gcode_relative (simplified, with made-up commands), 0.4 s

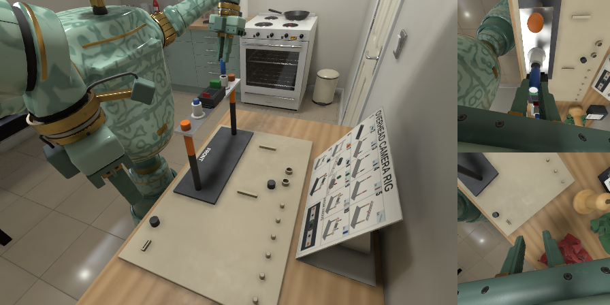R 434 -406 373, 7 12 -99, 90 -44 1, 30. L 343 158 378, -8 -31 -95, 97 -25 0, 17. Base. Camera 677 -558 632, -33 69 -64, 92 38 -5

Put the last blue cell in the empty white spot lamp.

T2 G91 G1 X0.9 Y-0.2 Z-6.2 A0.0 B0.5 C0.0 S7.9
